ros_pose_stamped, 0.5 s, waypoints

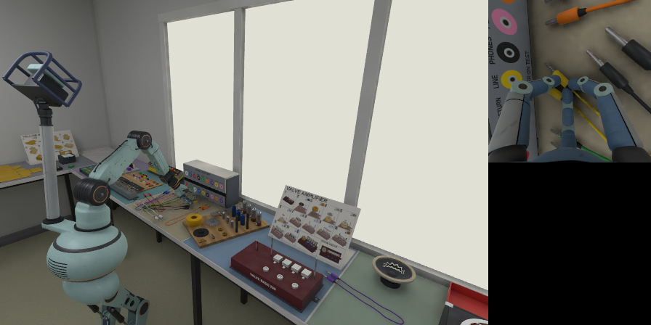R 586 -162 12, 35 -50 -79, -45 65 -61, 12, tips 0 -24 146, 9 1 144, -9 1 144. Base. Camera -872 -1080 857, 89 33 -31, 35 -94 2
pose: {position: {x: 0.5859, y: -0.1624, z: 0.0120}, orientation: {x: -0.283, y: 0.904, z: -0.307, w: 0.095}}
gripper: {position: 0.0121}
thumb: {thumb_x: 0.0000, thumb_y: -0.0244, thumb_z: 0.1465}
index: {index_x: 0.0087, index_y: 0.0011, index_z: 0.1440}
middle: {middle_x: -0.0089, middle_y: 0.0009, middle_z: 0.1438}
base: {forward: 0.0000, left: 0.0000, turn_left: 0.000}

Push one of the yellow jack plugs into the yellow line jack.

pose: {position: {x: 0.5858, y: -0.1624, z: 0.0152}, orientation: {x: -0.283, y: 0.904, z: -0.307, w: 0.095}}
gripper: {position: 0.0000}
thumb: {thumb_x: 0.0000, thumb_y: -0.0246, thumb_z: 0.1465}
index: {index_x: -0.0019, index_y: 0.0002, index_z: 0.1389}
middle: {middle_x: 0.0016, middle_y: 0.0002, middle_z: 0.1389}
base: {forward: 0.0000, left: -0.0002, turn_left: 0.000}
